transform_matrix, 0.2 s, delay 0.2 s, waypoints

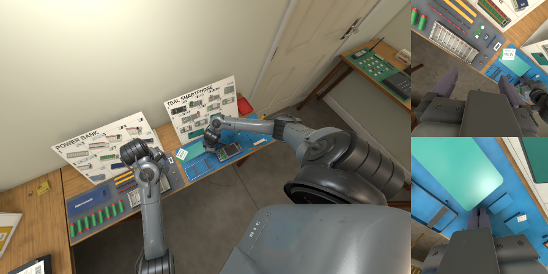R 361 -308 13, 1 0 -100, 54 -84 0, 6. L 462 -30 241, 0 0 -100, 0 -100 0, 94. Base. Head -52 66. Camera 197 -47 901, 25 -32 -91, -79 -62 0
right matrix: 0.840 0.543 0.005 0.361 0.543 -0.840 -0.001 -0.308 0.004 0.004 -1.000 0.013; gripper: 0.006
left matrix: 1.000 0.000 0.000 0.462 0.000 -1.000 0.000 -0.030 0.000 0.000 -1.000 0.241; gripper: 0.094
base: 0.000 0.000 0.000
head: -0.906 1.152

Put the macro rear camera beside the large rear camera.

right matrix: 0.843 0.537 -0.002 0.360 0.537 -0.843 -0.001 -0.308 -0.002 -0.001 -1.000 0.031
head: -0.898 1.152
